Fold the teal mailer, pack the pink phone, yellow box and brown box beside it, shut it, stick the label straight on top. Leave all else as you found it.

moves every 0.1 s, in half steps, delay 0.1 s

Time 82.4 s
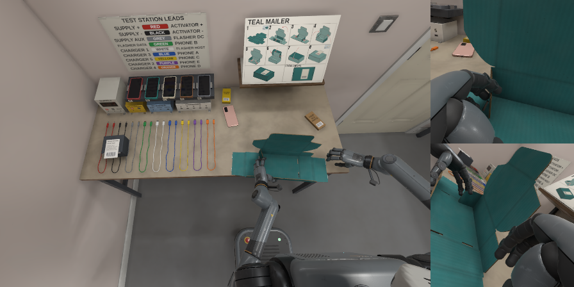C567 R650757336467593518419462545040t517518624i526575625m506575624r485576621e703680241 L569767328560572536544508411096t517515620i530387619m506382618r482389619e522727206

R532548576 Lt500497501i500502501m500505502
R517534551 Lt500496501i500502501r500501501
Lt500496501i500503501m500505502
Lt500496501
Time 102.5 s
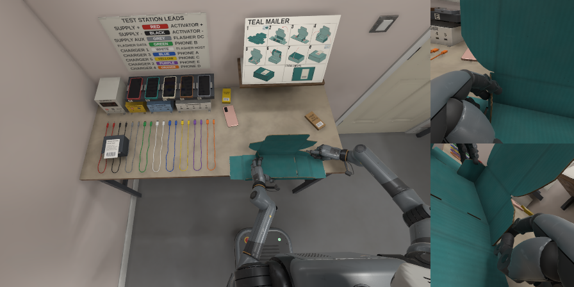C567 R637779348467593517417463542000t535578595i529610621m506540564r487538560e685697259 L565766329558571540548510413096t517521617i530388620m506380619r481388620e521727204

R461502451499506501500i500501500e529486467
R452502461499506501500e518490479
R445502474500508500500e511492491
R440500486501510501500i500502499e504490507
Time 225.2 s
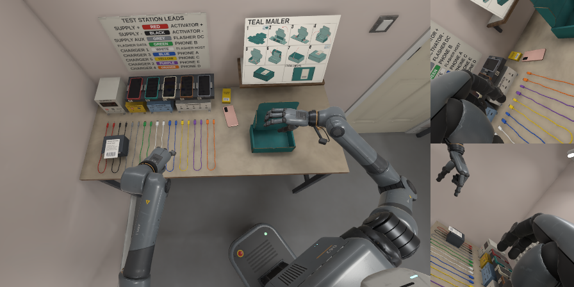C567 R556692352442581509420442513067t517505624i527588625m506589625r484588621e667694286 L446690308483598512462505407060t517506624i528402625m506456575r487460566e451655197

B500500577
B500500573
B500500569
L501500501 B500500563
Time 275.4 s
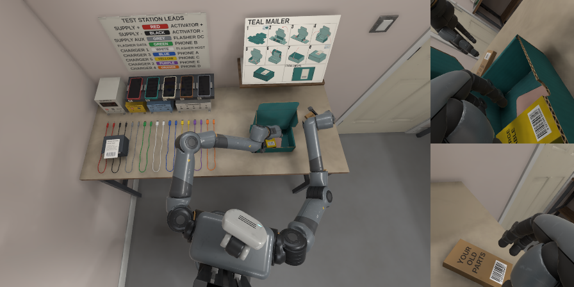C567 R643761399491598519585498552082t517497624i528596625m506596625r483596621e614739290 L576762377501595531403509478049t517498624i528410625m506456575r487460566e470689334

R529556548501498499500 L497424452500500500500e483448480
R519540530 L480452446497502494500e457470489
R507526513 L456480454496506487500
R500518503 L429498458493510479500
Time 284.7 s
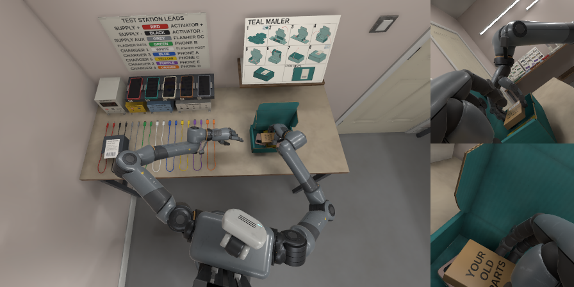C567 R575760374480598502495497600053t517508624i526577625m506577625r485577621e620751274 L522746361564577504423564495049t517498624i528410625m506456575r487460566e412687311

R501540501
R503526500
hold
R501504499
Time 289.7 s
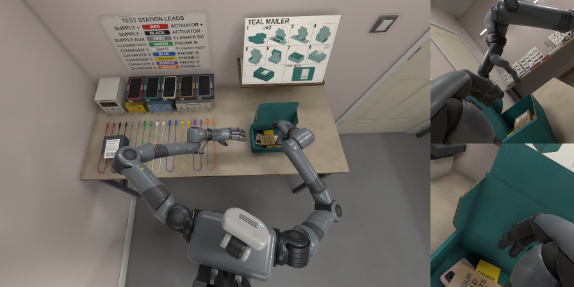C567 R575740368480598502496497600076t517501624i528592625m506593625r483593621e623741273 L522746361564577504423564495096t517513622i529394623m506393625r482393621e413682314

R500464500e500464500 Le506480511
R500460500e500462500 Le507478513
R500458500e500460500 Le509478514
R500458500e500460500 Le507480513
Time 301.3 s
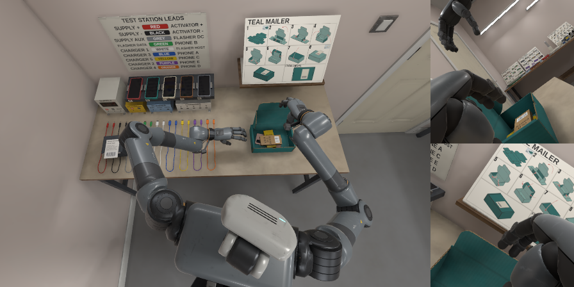C567 R575697370486596523498477597076t517501624i528592625m506593625r483593621e623695266 L525747363564577504423564495084t517502624i528404625m506398625r482398621e428661328

R493544504535504490500 L518506510t500494500i500504500m500505500r500504500
R494540506535504490500 L518506510t500493500m500505500r500504500
R494538506534504491500 L517506508501500499500t500493500i500503500m500505500r500504500
R496534507531502494500 L518504507t500494500i500504500m500505500r500504500
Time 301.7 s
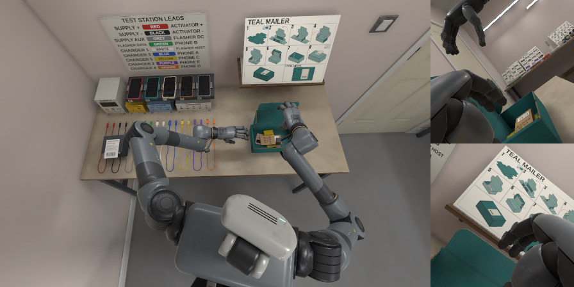C567 R574705371495588547498453588076t517501624i528593625m506593625r483593621e619705255 L529748365564577504423564495072t517494624i528408625m506404625r483403621e431663330

R497528506527502496500 L518506507t500495500m500505500r500504500
R499522507524502496500 L517506508t500496500i500504500m500505500r500504500
R499518510523502497500 L517506505t500496500i500504500m500505500r500504500
R500514523520500500500 L516504507i500504500m500505500r500504500
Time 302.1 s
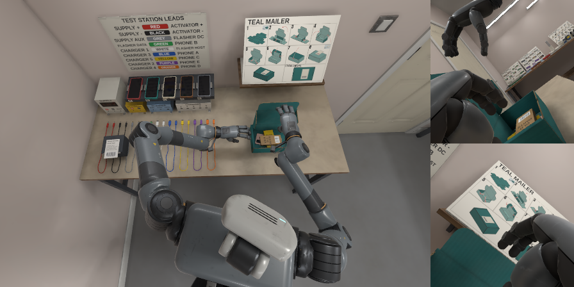C567 R574710373499577564498436577076t517501624i528592625m506593625r483593621e611714247 L533750367564576504424565496061t517489624i527412625m506411625r483408621e435665331

R500512534517500500500 L516506507t500497500i500504500m500505500r500504500
R499510547514500500500e462520524 L516506507t500497500i500504500m500505500r500504500
R499506558514500500500e458518537 L514506506i500504500m500505500r500504500
R501504565513500501500e457512547 L516504504t500497500i500504500m500505500r500504500
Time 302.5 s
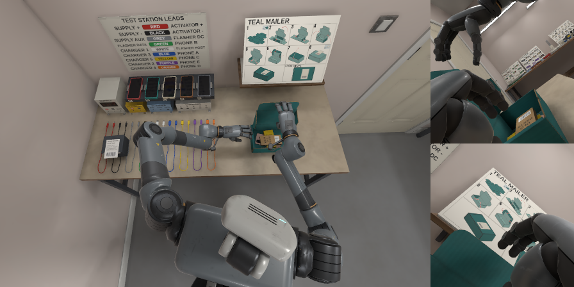C567 R573712382499569572497428569076t517501624i528592625m506593625r483593621e602720248 L537751368564576504424565496051t517485624i527417625m506417625r484413621e438667332

R498504562511500503500e459506547 L513502504i500505500m500505500r500505500
R499502538e473502530 L507502501t500497500i500505500m500505500r500505500
R499500513e489500511 Lt500497500i500505500m500505500r500505500
Re497500500 Lt500497500i499506500m500505500r500505500
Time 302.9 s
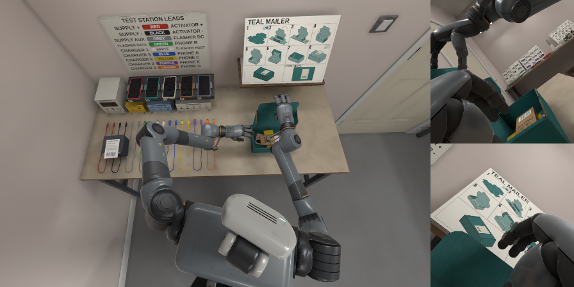C567 R573713393498564576498424564076t517501624i528592625m506593625r483593621e594721257 L539752369564576504424565495043t517482624i526423625m506423625r484419621e440668332

Lt500497500i499506500m500505500r500505500
Lt500497500i499506500m500505500r500505500
Lt500497500i499506500m500505500r500506500
R501500501 Lt500496500i499506500m500505500r500506500
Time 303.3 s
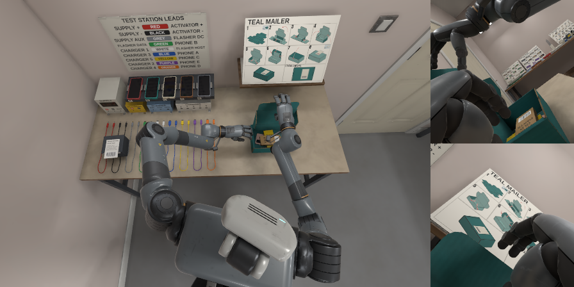C567 R573713393498564577498423564076t517501624i528592625m506593625r483593621e594721257 L539752368564576504424565496032t517479624i526430625m506429625r485425621e440668332

R501500501 Lt500496500i499506500m500505500r501506500
Lt500496500i499507500m500505500r501506500
Lt500496500i499507500m500505500r501506500
Lt499496500i499507499m500505500r501506500
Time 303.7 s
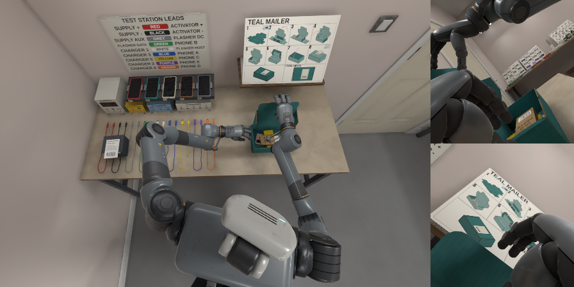C567 R573713393498564577498423564076t517501624i528592625m506593625r483593621e594721257 L539752368564576504424565496021t517474624i525438625m506436625r486433621e440668332

Lt499496500i499507499m500505500r501506500
Lt500495500i499506500m500505500r501506500
Lt500495500i500505500m500505500r501506500
Lt500495500m500505500r501506499
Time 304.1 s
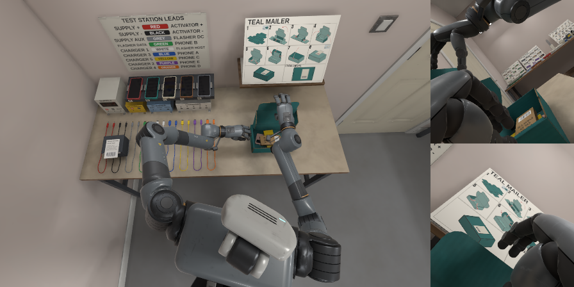C567 R573713393498564577498423564076t517501624i528592625m506593625r483593621e594721257 L539752368564576504424565496009t517469624i524446625m506442625r486440621e440668332

Lt500495500m500505500r501506499
R501502501 L507502501t500495500m500505500r501506500
R501510501503500500500 L524510507t500495500
R500516503506500500500 L537518508t500494500r500502500
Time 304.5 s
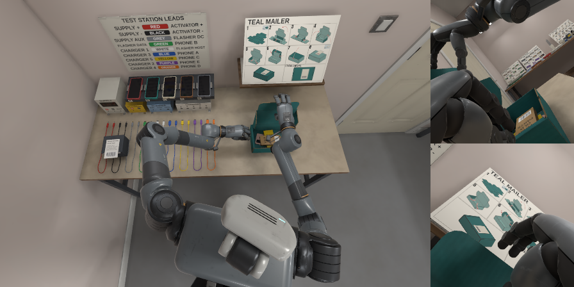C567 R573713393498564577498423564076t517501624i528592625m506593625r483593621e594721257 L540752369564576504424565496000t517463624i524449625m506448625r487447621e440669332

R500520503506500500500 L531522505t500498499i500501499
R503518503506500500500 L517524503t502487495i499508497m500504498
R500518503 L508524500t504473487i499516493m500508495
R499514501503500500500 L503522500t504473488i499516493e517512500
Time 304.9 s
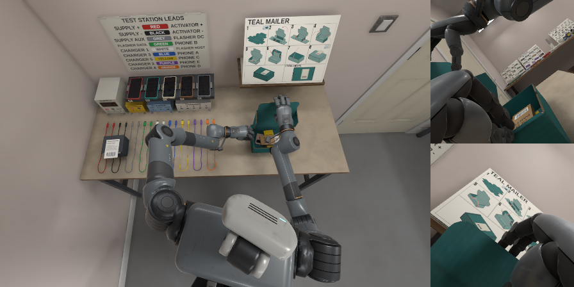C567 R574717394498561579498421561076t517501624i528592625m506593625r483593621e587724256 L546757370564576504424565496000t517459623i524449624m506450624r487449621e446674333

Lt503482493i499511495m500504498
Lt502492496i499508497m500503499r500504500
R501502501 Lt501500499i500504499m500501500
Lt500502499i500503499m500501500
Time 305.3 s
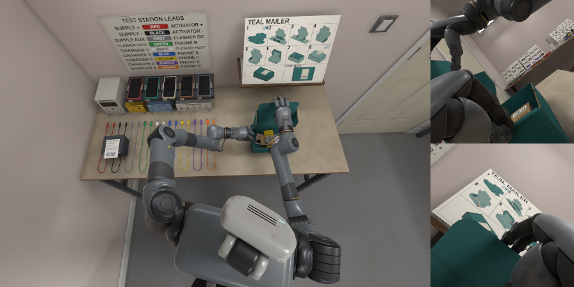C567 R573718394498560580498420560076t517501624i528592625m506593625r483593621e583725255 L546758370565576504424565496000t516457622i524448625m506450624r487450621e448675333

hold
Li500503499
Re489502500 Lt500498500
Re475506500
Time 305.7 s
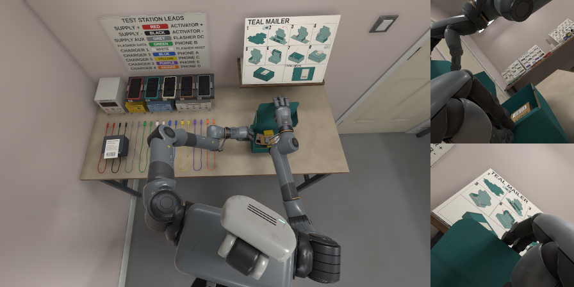C567 R573718394498560580498420560076t517501624i528592625m506593625r483593621e583725255 L546758370565576504424565496000t516460622i524448625m506451624r487453621e448675333

Re467506499
R501500501e466504500
Re463504500 Li500504499m500501500
R501500501500502500500e462504502
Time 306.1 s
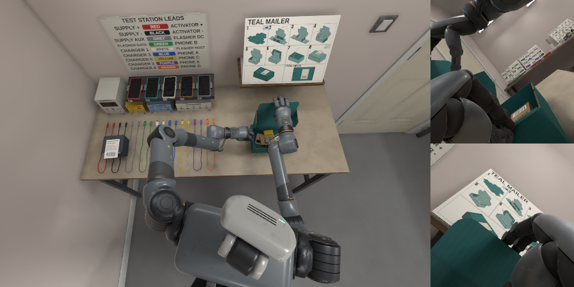C567 R573718394498560580498420560076t517501624i528592625m506593625r483593621e577726255 L546759370565576504424565496000t516460622i524448625m506451624r487453621e448675333

R501500501e462502502
Re462500502
Re460498503
R503512508508500500500 Lt500497500i500504499
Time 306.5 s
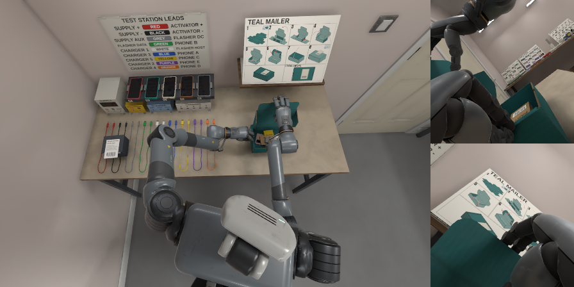C567 R573718394498560580498420560076t517501624i528592625m506593625r483593621e569726255 L546759370565576504424565496000t516460623i524449625m506451624r487453621e448675333

R502526518520500500500
R503532528528500500500 L503506500
R502526535533500501500
R502528541531500503500e522486541 Lt500497499
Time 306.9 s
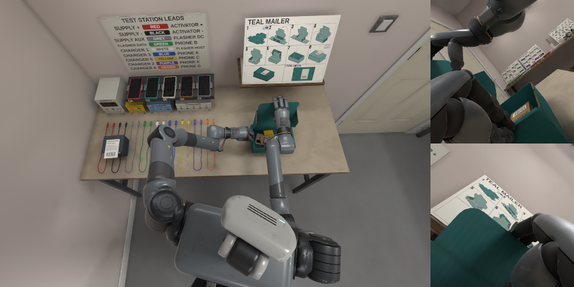C567 R573722398498546589498411546076t517500624i528594625m506593625r483593621e567726257 L546759370565576504424565496000t516460623i524449625m506451624r487453621e448675333

R502538547527500501500e532480553
R506552540517502500500t501500500i500496501e527480549
R506564525i499493501
R504568510t501498500i499491502
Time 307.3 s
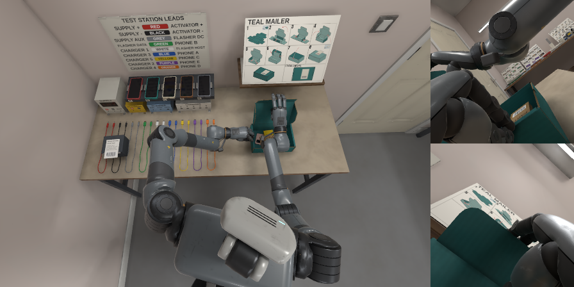C567 R572727406498531595499405531078t516502624i528599623m506593625r483593621e572722267 L546759370565576504424565496000t516460623i524449625m506451625r487453621e448675333

R506566497i499490502
R506550494i499490502 L501506501
R504528499i499492501
Rt499497500
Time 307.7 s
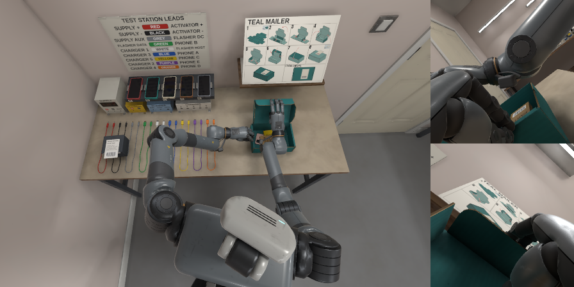C567 R572737405498531595499405531072t518504624i528592625m506593625r483593621e573721269 L546759370565576504424565496000t516460623i524449625m506451625r487453621e448675333

Rt499495499
Rt499494499
R503512503500500500500t499493499i500498500 Lt500498499
Rt499492499
Rt499491499i500499500
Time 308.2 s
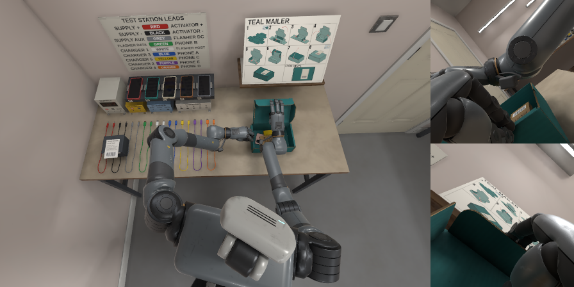C567 R572737405498531595499405531070t517505624i528590625m506593625r483593621e573721269 L546759370565576504424565496000t516460623i524449625m506451625r487453621e448675333

Rt499490499
Ri500499500
Rt499490499i500501500
Rt499490499
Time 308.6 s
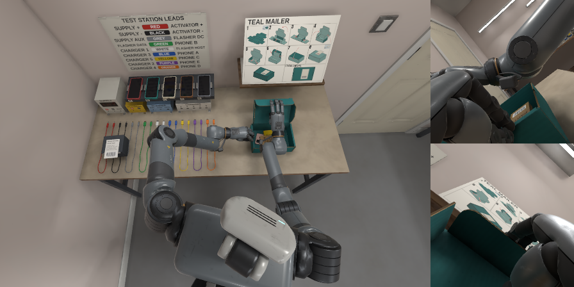C567 R572737405498531595499405531072t517503624i528591625m506593625r483593621e573721269 L546759370565576504424565496000t516460623i524449625m506451625r487453621e448675333

Rt498490499
Rt499490498
Rt499491498
Rt500498500i500498501m500499500r500496500
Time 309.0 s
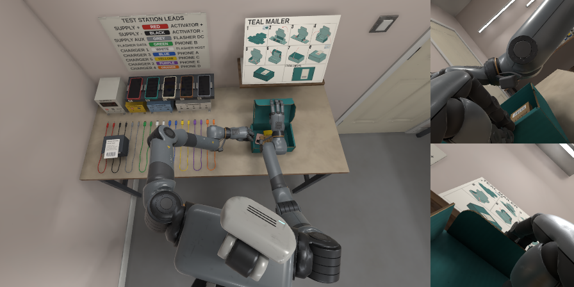C567 R573737405498531595499405531076t517500624i528593625m506593625r483593621e573721269 L546759370565576504424565496000t516460623i524450625m506451624r487453621e448675333

Rt500506501i500495501m500498500r501494500
Rt500511501i499492501m500497500
Rt500512500i499492500m500496499r500498500
R503506506t500509501m500498500
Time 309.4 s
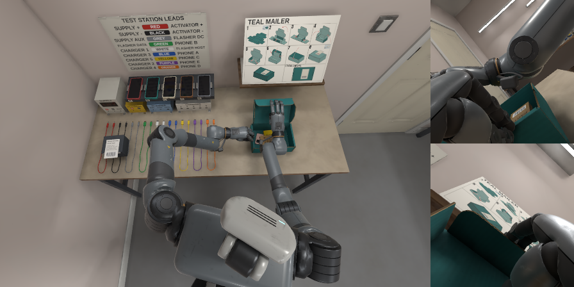C567 R573738405498531595499405531071t517503624i528590625m506591625r484590621e573721269 L546759370565576504424565496000t516460623i524450625m506451624r487453621e448675333

Rt500492499i500503499m500503500r500503500
Ri500505499m500504500r500505500
Rt500487498i500505499m500504500
Rt500488498i500502500m500501500r500502500
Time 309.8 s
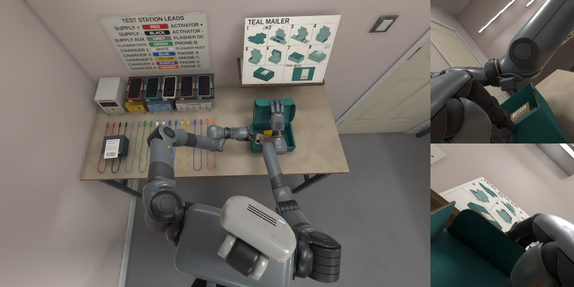C567 R573738406498530595499405530067t517509624i528593624m506592624r483592621e573720270 L546759370565576504424565496000t516460623i524449625m506451624r487453621e448675333

Rt500488498r500499500 Lt500497499
Rt500489499r500499500
Rt500489499i500497501
hold
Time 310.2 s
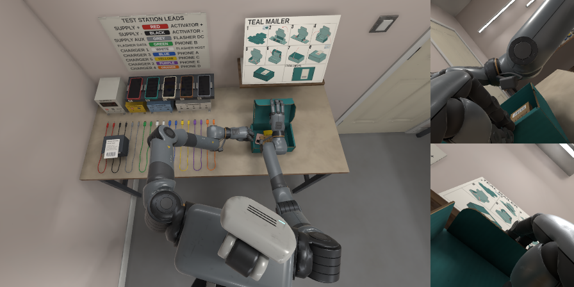C567 R573738405498531595499405531076t517503623i528596624m506593624r483593621e573721269 L546759370565576504424565496000t516460623i524449625m506451624r487453621e448675333

Ri500496501
Rt500492499
Ri500496501
hold
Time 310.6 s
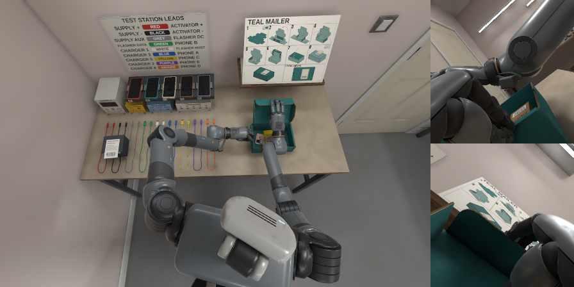C567 R573737405498531595499405531078t517500624i528594625m506593625r483593621e573721269 L546759370565576504424565496000t516460623i524449625m506451624r487453621e448675333

Ri500496501
hold
hold
Rt499494499i500497500
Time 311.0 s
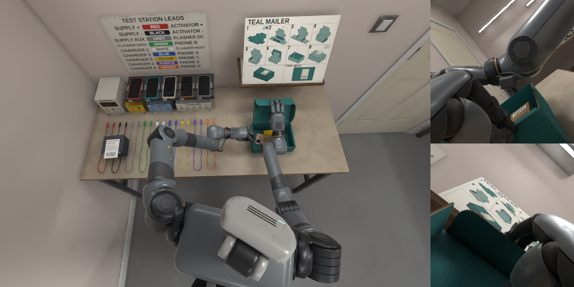C567 R573737405498531595499405531078t517499624i528593625m506593625r483593621e573721269 L546759370565576504424565496000t516460623i524449625m506451624r487453621e448675333

hold
Rt499495499
hold
Ri500499500
R500496500494498500500t500503500i500501500m500495500r500495500
R497462492483498500500t500510500m500489500r501490500
R496436476473500499500t500513500i500501500m500488500r501489500
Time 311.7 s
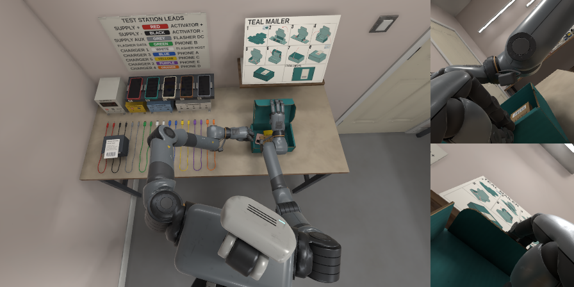C567 R573736405497534594499406534076t517499623i528593625m506590625r484590621e573721268 L546759370565576504424565496000t516460623i524449625m506451624r487453621e448675333

R495438459469500497500t500512500m500489500r501489500
R497452455469500497500t500509500m500495500r500495500
R495460465467500499500t500503500m500496500r500496500
R493464476466500500500t500503500e484500493
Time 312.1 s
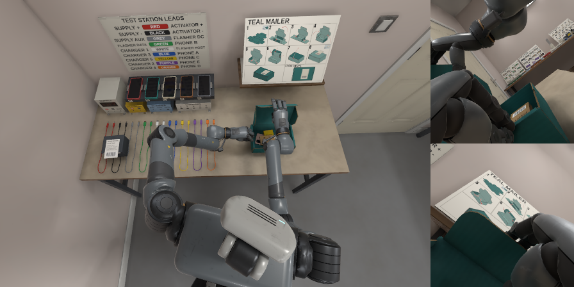C567 R572724396498555584498416555056t517514624i528593625m506579625r485579621e565726257 L546759370565576504424565496000t516460623i524450625m506451624r487453621e448675333

R489464486466500500500t500504500i500497500r500502500e506498508
R489452494467500499500t502521496i499487500m500494498r500502500e523494525
R489428500467500499500t500501500i500497500m500501500r500499500e551486545
R493430501473500499500i500495500m500502501e560482548
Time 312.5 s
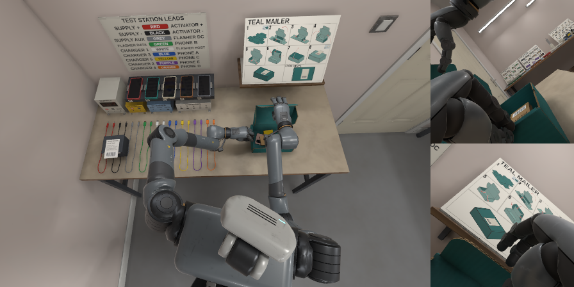C567 R570715393498574567498433574038t518525622i527586625m506574624r484580621e565725259 L546759370565576504424565496000t516460623i524449625m506451624r487453621e448675333

R499462501486500500500i500496500m500503501e536488529
Ri499490499
Rt501514498i500495500m500495499
Rt500499500i500499500m500500499
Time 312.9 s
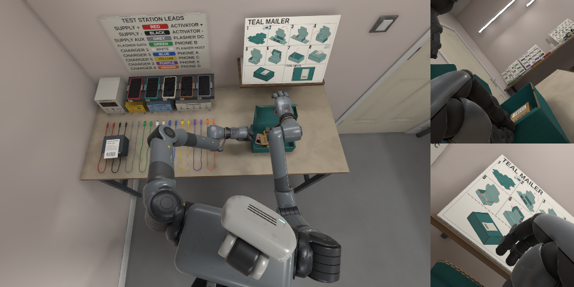C567 R569708392499580560498440580044t517517623i526579625m506577625r485577621e573723265 L546759370565576504424565496000t516460623i524449625m506451624r487453621e448675333

Ri500498500m500501500
hold
R500504503
R501504504t500499500 Li500502499
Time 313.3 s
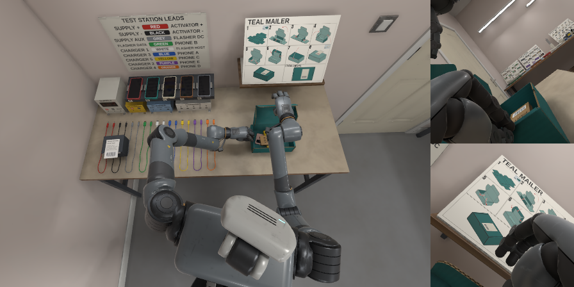C567 R569708393499580561498439580044t517517623i526577625m506577624r485577621e573723265 L546759370565576504424565496000t516460623i524450625m506451624r487453621e448675333

hold
hold
hold
hold
Lt500497499
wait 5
Lt500498499
hold
hold
R492484511487500499500e519484530
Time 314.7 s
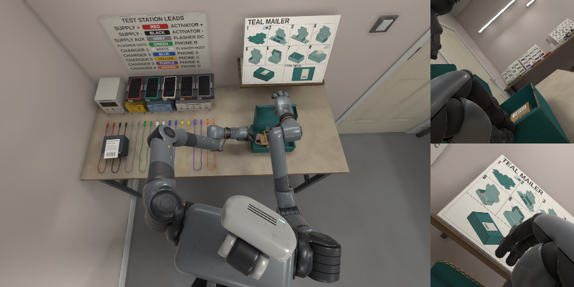C567 R569708393499580561498439580044t517517623i526577625m506577624r485577621e573723265 L546759370565576504424565496000t516461623i524450625m506452624r487453621e448675333

R483468526476500499500e537466562
R483480548469500500500e546446584
R485506564466500500500e546434587
R489526551467500499500e537440568
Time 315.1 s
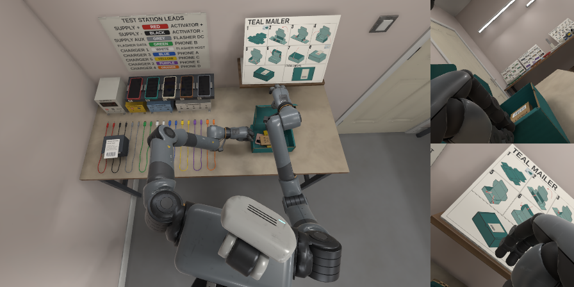C567 R566705399499589545497455589044t517517623i526577625m506577624r485577621e579716276 L546759370565576504424565496000t516461623i524451624m506452624r487453621e448675333

R493540527470500499500e529456542
R496540504475500500500e524474521
R498530484482500502500e517494503
R500522452487500502500e512518476
